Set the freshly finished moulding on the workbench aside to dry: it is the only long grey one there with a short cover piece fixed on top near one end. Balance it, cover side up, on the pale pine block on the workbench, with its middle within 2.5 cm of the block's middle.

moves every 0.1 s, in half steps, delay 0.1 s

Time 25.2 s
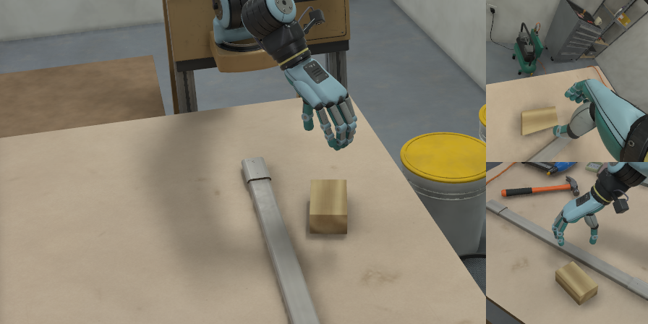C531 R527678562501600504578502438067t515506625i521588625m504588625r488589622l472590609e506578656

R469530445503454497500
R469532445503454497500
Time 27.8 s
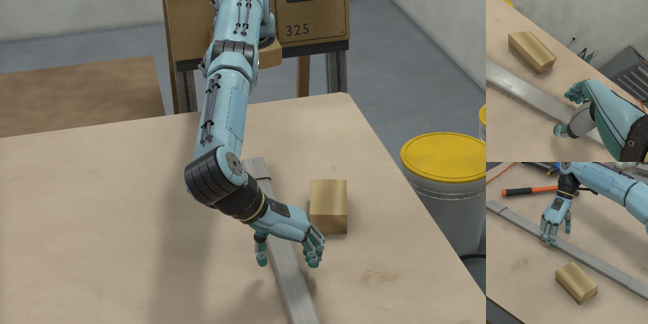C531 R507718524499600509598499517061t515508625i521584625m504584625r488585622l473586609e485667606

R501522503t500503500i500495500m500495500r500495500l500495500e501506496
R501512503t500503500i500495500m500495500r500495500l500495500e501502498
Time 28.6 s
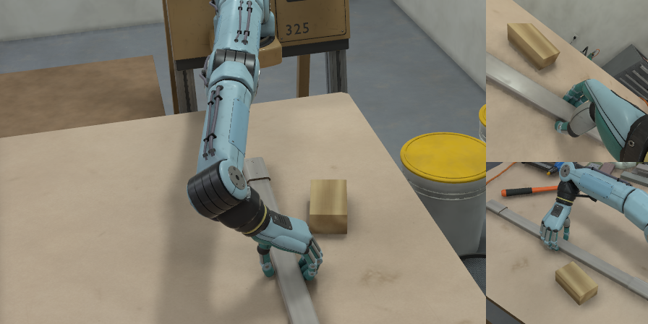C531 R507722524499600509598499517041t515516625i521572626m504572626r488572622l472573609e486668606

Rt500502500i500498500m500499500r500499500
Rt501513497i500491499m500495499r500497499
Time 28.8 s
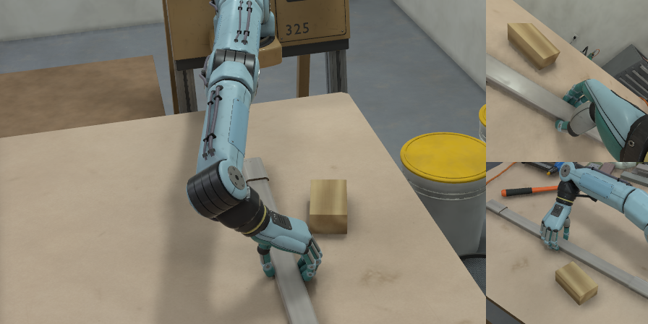C531 R507722524499600509598499517042t515517625i521574625m504574625r488571622l472570609e485668606

Rt502525494i500485497m500491498r500496499
Rt503533489i499483495m500490497r500494499
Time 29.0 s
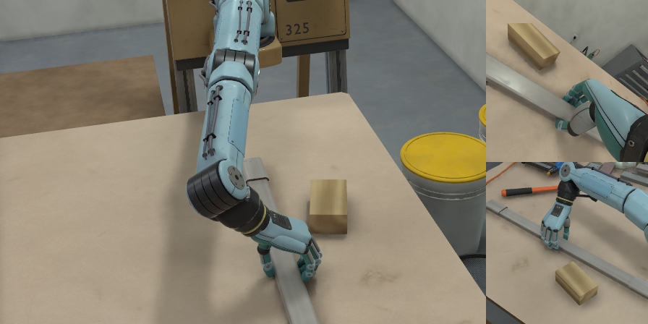C531 R507722524499600509598499517038t515519624i521571625m504572625r487571622l472569609e485668606

Rt502532490
Rt503533489i499482495m500490497l500498500
R501496503500500500500t503533490
R501494503r501494498
hold
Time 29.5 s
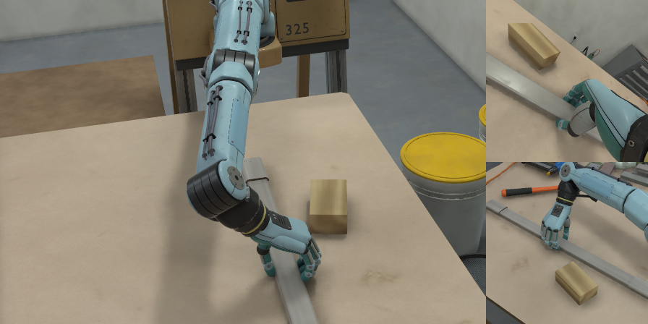C531 R507722524499600509598499518037t515519624i520571625m504571625r488571622l472567609e485668606

hold
R501478503e501478496
R501460503e501468496
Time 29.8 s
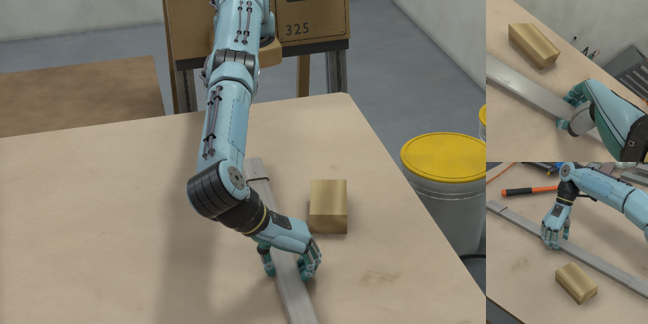C531 R507722524499600509598499518037t515519624i520571625m504571625r488571622l472567609e486667606

R503432503e504440500
R504414506r500496499
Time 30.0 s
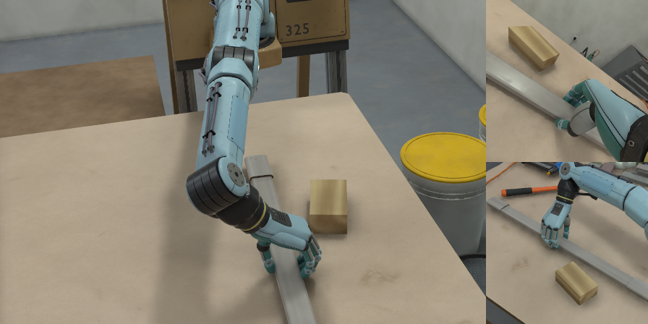C531 R507716524499600509598499518036t517519624i520571625m503571625r488570621l472567609e486664606

R511406517
R515408527t500533489
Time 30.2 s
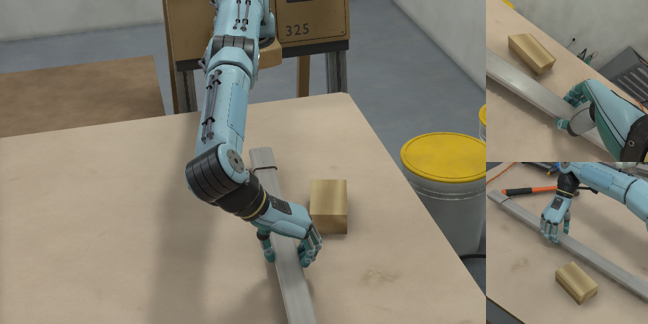C531 R508711525499600509598499518036t517519624i520571625m503571625r487570621l472567609e487655606

R519414539
R529426558
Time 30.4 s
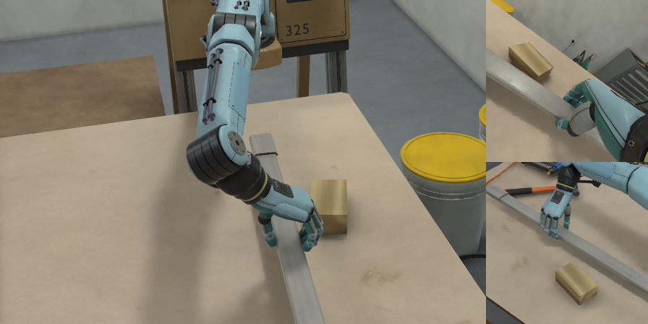C531 R509704527500600509598499517036t517520624i520571625m503571625r487570621l472567609e488643608

R542438580
R553456602
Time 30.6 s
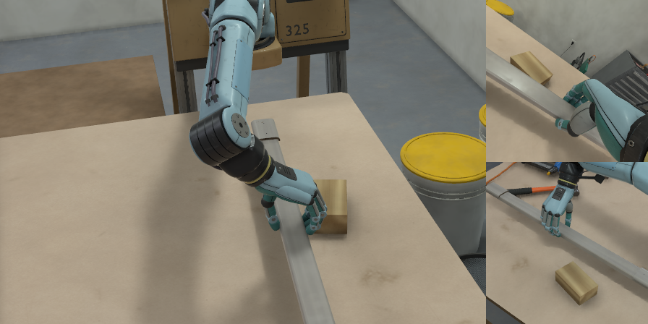C531 R512699532500600509598499517036t516520624i520571625m503571625r487570621l472567609e491629612

R560472617t499532490i500481495
R562490624
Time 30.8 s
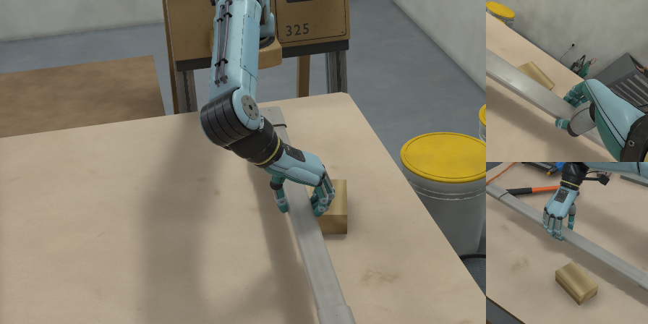C531 R516696541500600508598499517036t516520624i520571625m503571625r487570621l472567609e494616619

R563504625
R559518615
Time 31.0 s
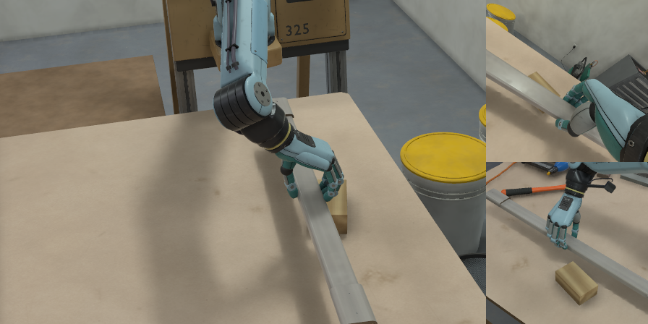C531 R521697551500600508598499517036t515520624i520571625m503571625r487571621l472567609e497606625

R550530598
R536536574e522470528
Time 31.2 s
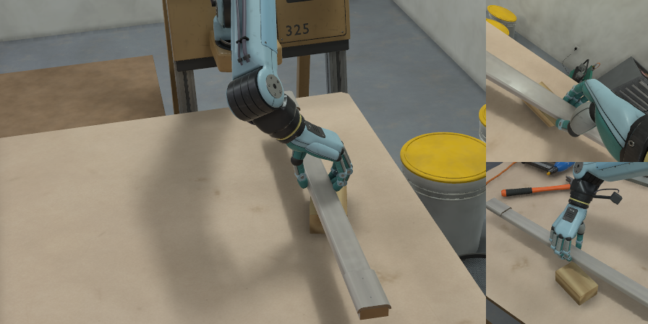C531 R527700562499600508598499517036t515520624i520571625m503571625r487571621l472567609e499601629

R523538547
R513528527
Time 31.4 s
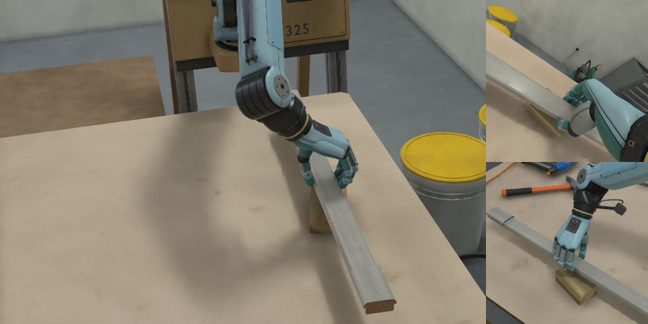C531 R528703565499600508598499518036t515520624i520571625m503571625r487571621l472567609e500599631

hold
hold
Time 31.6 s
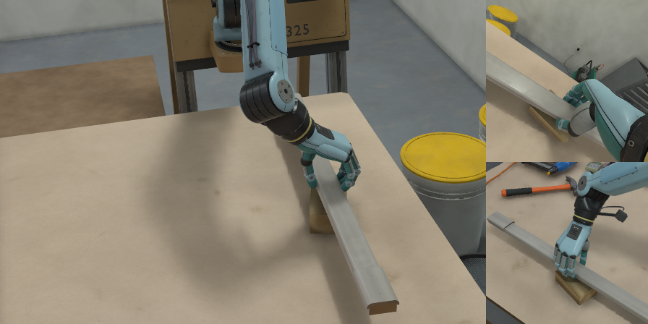C531 R529705566499600509598499518036t515520624i520571625m503571625r487571621l472567609e501599631

hold
hold
hold
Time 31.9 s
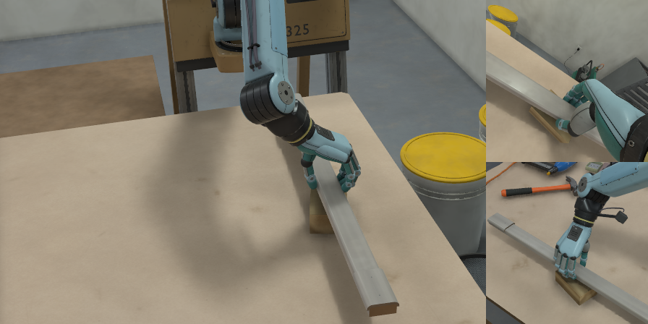C531 R529705566499600509598499518036t515520624i520571625m503571625r487571621l472567609e501599631

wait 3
R499508502
R501518503
R501526503
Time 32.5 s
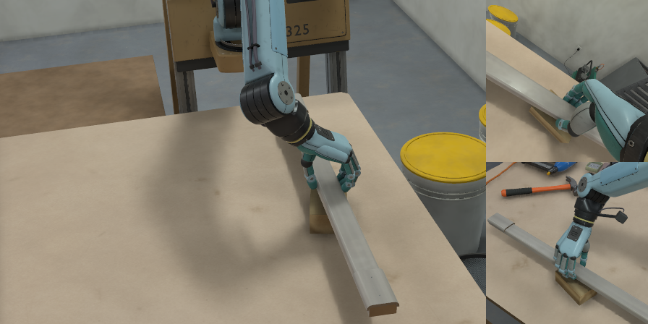C531 R529706566499600509598499518036t515520624i520571625m503571625r487571621l472567609e501600630

R501522503
R501516503t499532490m501490497
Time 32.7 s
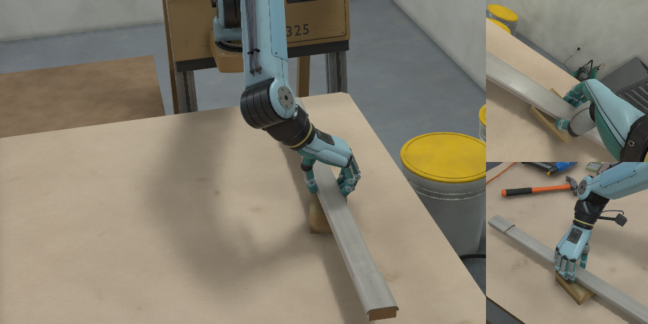C531 R529709566499600509598499518036t515520624i520571625m503571625r487571621l472567609e501601629

R501512503
hold
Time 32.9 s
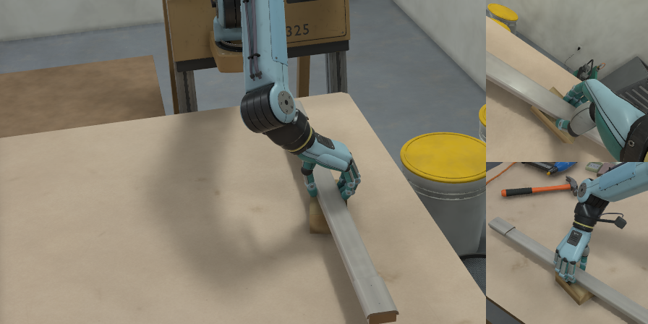C531 R529710566499600509598499517036t515520624i520571625m504571625r487571621l472567609e501602629

hold
hold
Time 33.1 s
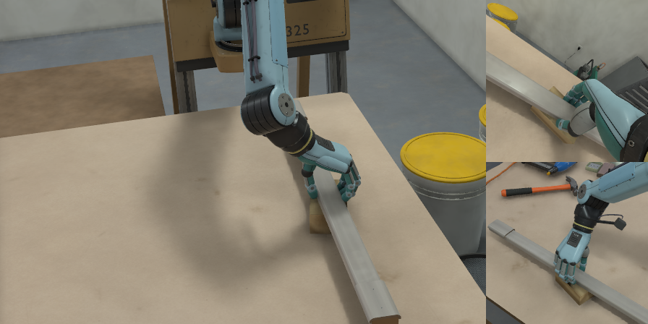C531 R529711566500600509598499517037t515519625i521571625m504571625r487571622l472567609e501602629

Rt499517497i500490498m500495499r500498500
R499498502t499500500i500499500m500499500r500499500
Rt500499500i500501500m500501500r500501500l500501500
R499498502
Ri500501500m500501500r500502500l500502500
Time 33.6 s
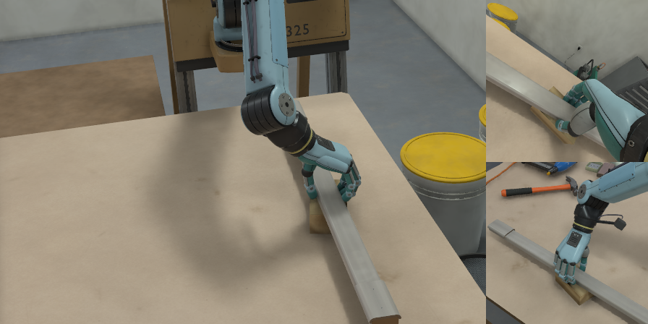C531 R529711566499600509598499518041t515517625i521573625m504573625r487572622l472568609e501602629

Rt500500499i500501500m500501500l500502500
Rt500496500i500505500m500505500r500505500l500506500
R501494503t500493500i500509500m500509500r500508500l500511500
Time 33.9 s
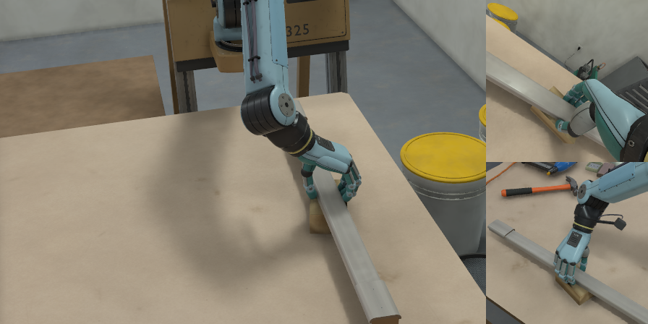C531 R529711566499600509598499518043t515516624i521575626m504574625r487574622l472571609e501602629

R501482503t500492500i500510500m500510500r500510500l500515500
R501462503t500492500i500510500m500510500r500511500l500514500
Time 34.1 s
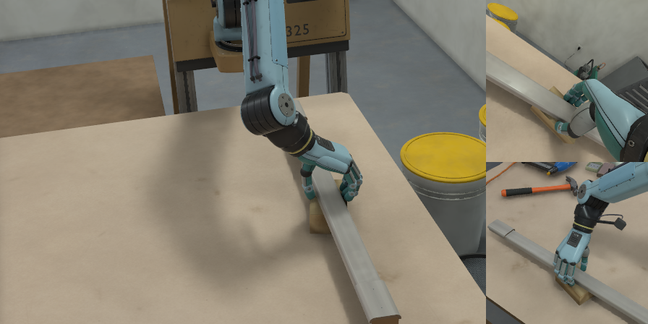C531 R529710566499600509598499518056t515511624i521582626m504581625r487581622l472580610e501602629

R499428502t500492500i500509500m500509500r500510500l500512499
R499400502i500505500
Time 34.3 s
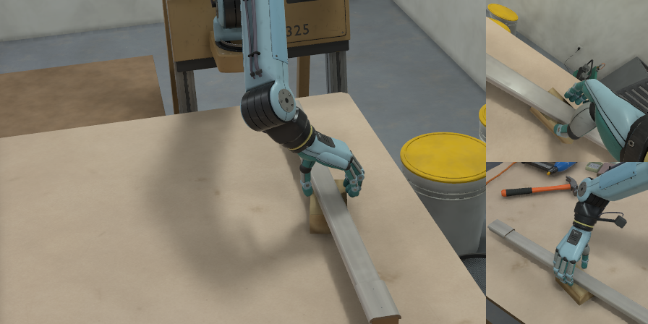C531 R529706566499600509598499518067t515506624i521588626m504587626r487588622l472590609e500600630

R499380502e503452542
R499378502
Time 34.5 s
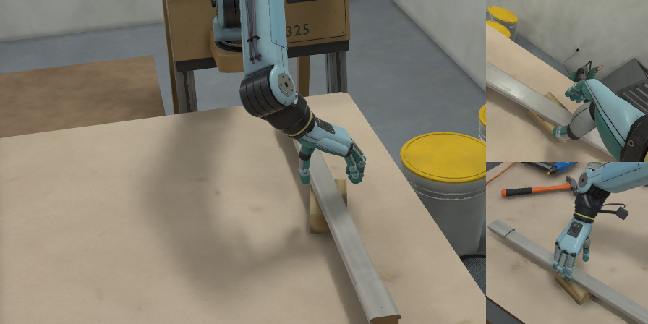C531 R529697566500600508598499517071t515503624i521590626m504590625r487591622l472591609e500596634

R501392503
R501414503
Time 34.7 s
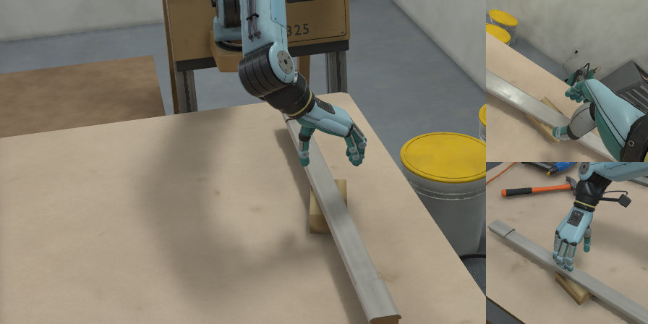C531 R529687566499600508598499518072t515503624i521590626m504590625r487591622l472591609e500592637

R501446503
hold
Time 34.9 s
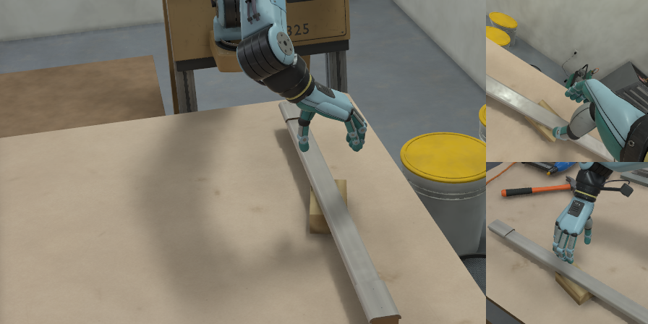C531 R529682566500600508598499517072t515503624i521590626m504590625r487591622l472591609e500590639

hold
hold
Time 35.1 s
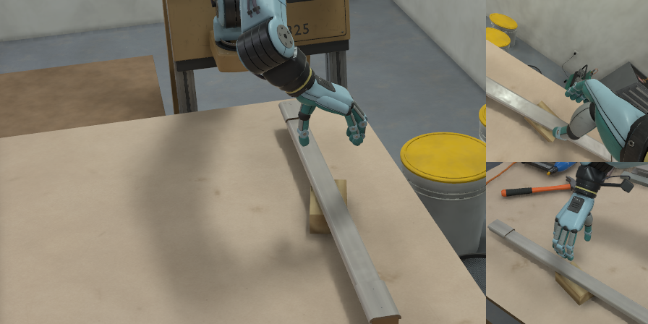C531 R529681566499600509598499517072t515503624i521590626m504590625r487591622l472591609e500590639

hold
hold
